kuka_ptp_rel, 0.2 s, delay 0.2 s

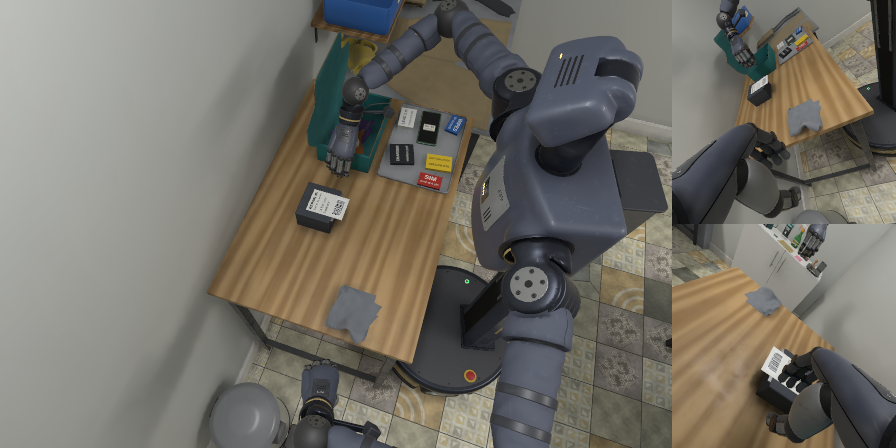R joints 76 69 -98 108 108 -45 -53, 444 -244 156, 0 0 -100, 22 98 0, 42, tips 15 18 125, 21 75 125, 4 75 125, -12 75 121, -28 77 109. L joints 50 79 -61 95 119 -72 -83, 427 383 193, 1 0 -100, -3 100 0, 38, tips 15 -20 125, 21 -73 125, 4 -73 126, -13 -73 121, -28 -76 109. Torso joints 809. Base. Camera 386 500 1217, 6 -46 -89, -99 -11 -1

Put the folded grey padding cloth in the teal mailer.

R: PTP_REL {A1 0.02, A2 -4.38, A3 -0.74, A4 2.82, A5 -8.14, A6 2.31, A7 11.31}
R: GRIP(41.6)
L: GRIP(38.2)
